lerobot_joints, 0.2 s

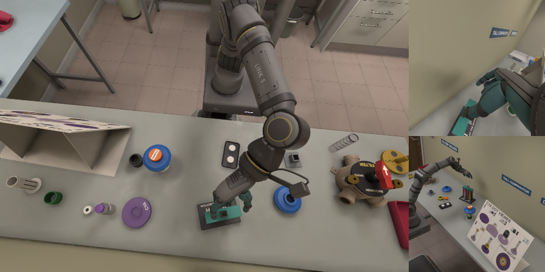R joints 17 24 35 76 -56 62 114, 623 2 242, 48 16 -86, 30 -95 -1, 40, tips 12 3 104, 13 76 105, 5 37 62. Torso joints 500. Base. Camera 645 -67 680, -42 -2 -91, -10 99 3
{"j1.pos": 16.5, "j2.pos": 23.8, "j3.pos": 35.2, "j4.pos": 76.5, "j5.pos": -56.2, "j6.pos": 61.8, "j7.pos": 114.1, "grip.pos": 50, "thumb_x.pos": 12.4, "thumb_y.pos": 3.5, "thumb_z.pos": 104.3, "index_x.pos": 12.9, "index_y.pos": 75.7, "index_z.pos": 105.1, "middle_x.pos": 5.4, "middle_y.pos": 36.5, "middle_z.pos": 62.1, "t1.pos": 499.8, "forward.pos": 0.0, "left.pos": 0.0, "turn_left.pos": 0.0}

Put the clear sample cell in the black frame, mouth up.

{"done": true}
